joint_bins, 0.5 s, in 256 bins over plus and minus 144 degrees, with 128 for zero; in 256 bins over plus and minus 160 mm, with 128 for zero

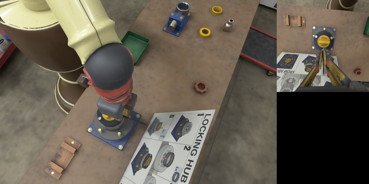R joints 35 18 29 83 -1 49 -34, 526 -351 183, -1 -1 -100, 1 100 -1, 4. Torso joints 259. Camera 629 -487 726, -13 38 -91, 94 35 1

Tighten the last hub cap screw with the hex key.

129 128 128 128 128 128 184 0 128
